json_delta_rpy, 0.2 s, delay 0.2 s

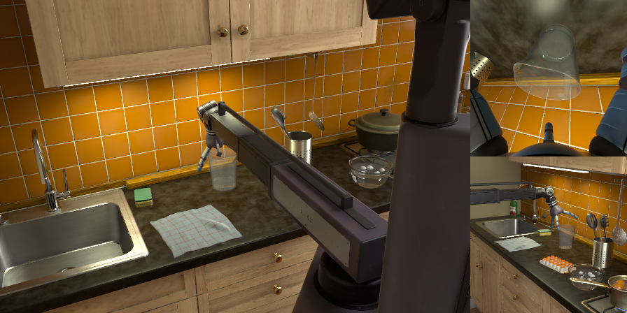R 667 -724 147, 5 -45 -89, 100 -1 6, 142, tips 0 -108 128, 94 54 130, -93 54 131. Camera -28 785 900, 35 -84 -42, -93 -37 -4

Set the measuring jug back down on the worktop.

{"arm": {"position": {"x": -4.2, "y": 39.6, "z": 2.7}, "rotation": {"roll": -1.0, "pitch": -0.2, "yaw": 0.0}}}
